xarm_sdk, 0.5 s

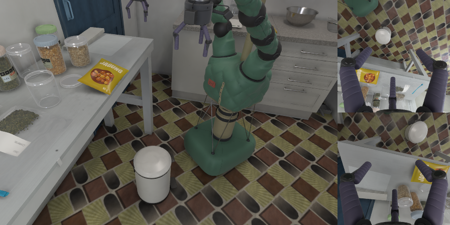R 569 -255 1140, 0 0 -100, 0 100 0, 102. L 625 283 1192, 0 0 -100, 0 100 0, 102. Camera 1047 806 1485, -41 -64 -65, -86 52 2
right.set_servo_cartesian([568.6, -254.9, 1140.4, 180.0, 0.0, -180.0])
right.set_gripper_position(850)
left.set_servo_cartesian([625.0, 283.0, 1192.3, -180.0, -0.1, -180.0])
left.set_gripper_position(850)

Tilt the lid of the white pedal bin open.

right.set_servo_cartesian([568.1, -255.3, 1115.2, 180.0, 0.0, -180.0])
left.set_servo_cartesian([625.2, 283.0, 1167.4, -180.0, -0.1, -180.0])
